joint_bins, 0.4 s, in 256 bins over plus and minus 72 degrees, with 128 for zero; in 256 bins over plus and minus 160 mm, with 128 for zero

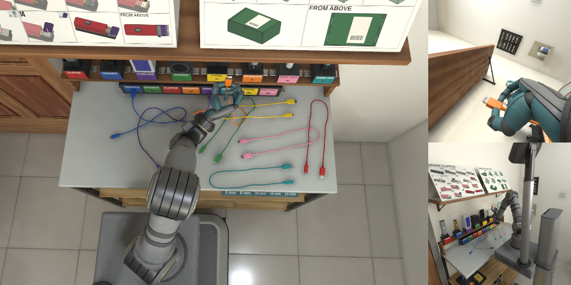R joints 37 26 27 132 25 -92 88, 505 -176 346, 90 -7 44, -5 -100 -6, 6, tips 15 25 90, 16 51 91, 5 38 53. Torso joints 578. Base. Camera 90 -152 1145, 29 1 -96, 3 -100 0

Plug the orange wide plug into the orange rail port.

123 119 133 119 151 104 124 0 128 130 127 128 126 127 128 128 128 128 128 128 128
